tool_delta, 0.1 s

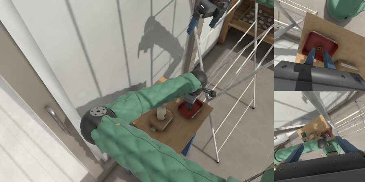R 212 643 694, -26 97 -3, 83 24 51, 110. L 211 1050 587, 0 100 -1, -54 -1 -84, 27. Camera 1100, -5 84 54, 100 6 0

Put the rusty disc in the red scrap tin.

R500500500500500500500 L501500452500500500500
